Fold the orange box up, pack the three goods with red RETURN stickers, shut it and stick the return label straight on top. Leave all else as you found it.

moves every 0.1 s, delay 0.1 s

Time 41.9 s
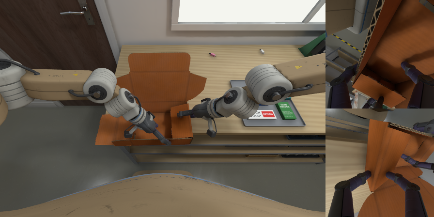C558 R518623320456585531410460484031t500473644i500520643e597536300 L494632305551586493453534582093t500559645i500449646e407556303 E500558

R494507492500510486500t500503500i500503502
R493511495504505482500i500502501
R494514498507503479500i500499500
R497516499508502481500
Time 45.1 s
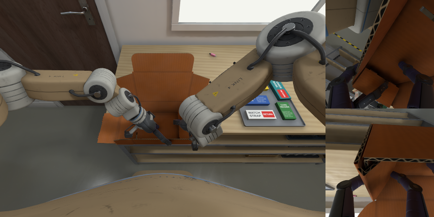C558 R521633319498585553400498499041t500476644i500533647e552538308 L495633305552585491453537580086t500552645i500449646e407557303 E500558

R505502499t500506498
Ri500476495
Rt500507498i500475494
Ri500474494
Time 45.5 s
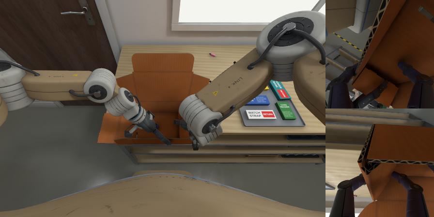C558 R521633319498585553400499499040t500478644i500534646e553538308 L495633305552585492454537581086t500551645i500449646e407557303 E500558

Rt500508497i500472493
Rt500509497i500471492
R505504499t500510497i500470492
R504506499
R504508499
R505510499t500512496i500466490
R505512499t500513496i500465490
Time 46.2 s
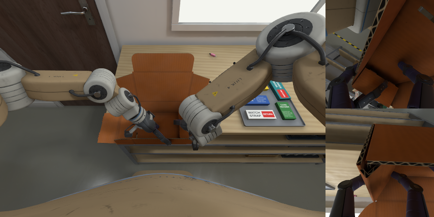C558 R521633320498585553400499499039t500478644i500533646e553538308 L495633305552585492454536581086t500551645i500449646e407557303 E500558

R505512499t500513495i500464489
R505512499t500514495i500464489
Rt500515495i500463488
R505510498t500516495i500462488
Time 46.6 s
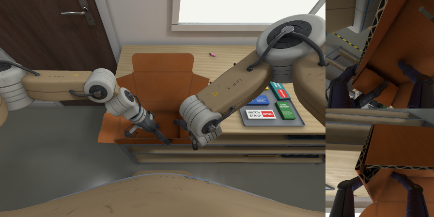C558 R521634320498584554400498498038t500478643i500532645e553539308 L495633306552585492454536581086t500552645i500449646e407557304 E500558

R505509498t500517494i500461487
R505507498i500460486
R505505498t500518493i500459485
R505503499t500519493i500457484
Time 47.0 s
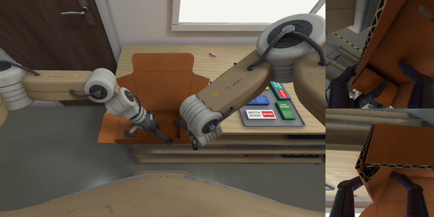C558 R521634320498585553400498499038t500478644i500532645e553539308 L495633306552585492454536581086t500551645i500448646e407557303 E500558

R505502499
R505502499t500520492i500455482
R504502499t500521491i500454480
Ri500453480
Rt500522490i500452479
Rt500523490i500451478
Rt500524489i500450477
Rt500522491i500453480
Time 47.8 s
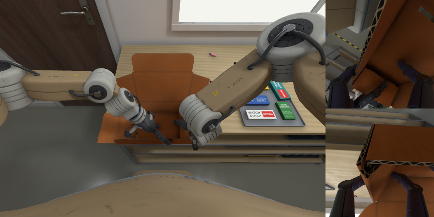C558 R521633320498585553400499499037t500479644i500533646e553538308 L495633305552585492454536581086t500551645i500448646e407557303 E500558

R504503499t500518493i500457484
R504505499t500516494i500461486
R505507499t500515494
R505509499t500525489i500449476
R504511499t500526487i500447474
R504512499t500526487
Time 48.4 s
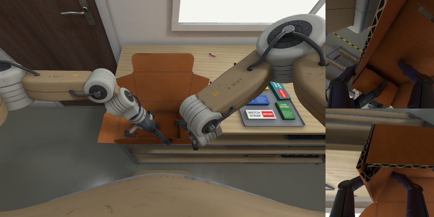C558 R521634320498585553400499498037t500479644i500532645e553539308 L495633306552585492454536581086t500551645i500448646e407557303 E500558

hold
R504511498
R504510498
R504508498
R504506498
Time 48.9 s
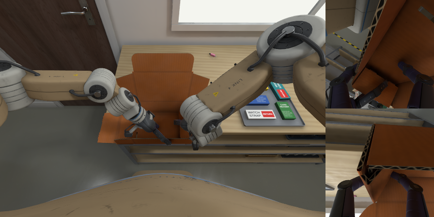C558 R521634320498584554400498498036t500479643i500532645e554539308 L495633306552585492454536581086t500551645i500448646e407557304 E500558

R504504498
R504502498
R504501498
hold
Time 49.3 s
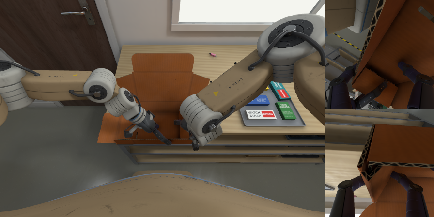C558 R521633320498585553400499498036t500480643i500532646e554539308 L495633305552585492454536581086t500551645i500448646e407557303 E500558

R504501499
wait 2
R504503499502501498500t500523489i500450476
R504505499505501498500t500520492i500454481
R504509500507501498500t500517494i500458484
